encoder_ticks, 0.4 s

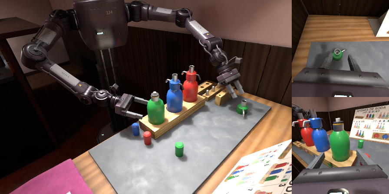R joints 69 34 -123 85 34 -3 -103, 591 9 117, 63 75 -21, 77 -64 0, 104. L joints 75 54 -99 59 -25 -7 -77, 715 476 112, 68 10 -73, 14 -99 0, 50. Torso joints 783. Base. Camera 1194 -212 585, -79 31 -53, 42 91 -8
2836,2435,651,3013,2435,2014,872,104,2902,2666,920,2718,1766,1966,1169,50,783,0,0,2048

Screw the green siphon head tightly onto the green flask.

2836,2435,651,3014,2435,2013,871,104,2882,2624,936,2668,1749,1905,1236,50,783,0,0,2048
